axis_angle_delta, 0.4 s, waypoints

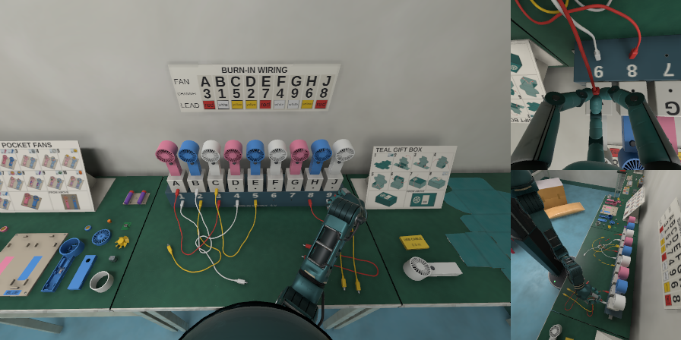R 568 -301 142, 83 -7 -56, 35 84 42, 1, tips 0 -13 151, 11 7 151, 0 0 144. Base. Head 0 46. Camera 110 0 757, 70 0 -72, 0 -100 0

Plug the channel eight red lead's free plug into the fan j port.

position: 2.8 0.1 -0.2; rotation: 0.05 0.82 0.57 0.8; gripper: 0.5; thumb: 0.0 2.0 -1.2; index: -2.4 -1.4 -1.8; middle: 1.1 -0.6 -0.8
